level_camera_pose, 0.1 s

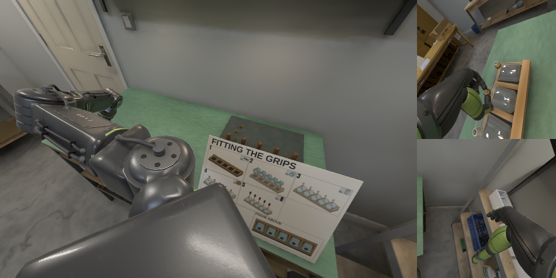R 521 110 -58, 0 100 0, 91 0 41, 96, tips 15 -12 123, 21 106 124, 4 106 125, -13 107 122, -28 104 102. L -492 524 524, -1 100 3, 95 0 32, 6, tips 18 -32 106, 18 -61 107, 6 -45 62, -11 -43 56, -22 -42 51. Base. Head 66 46. Camera 615, 0 72 69, 100 0 0
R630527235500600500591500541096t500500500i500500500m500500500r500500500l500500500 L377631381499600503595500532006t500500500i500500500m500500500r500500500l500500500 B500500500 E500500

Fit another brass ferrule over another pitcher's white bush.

L377631381499600503595500532000t500497498i501507497l501500500 E499500
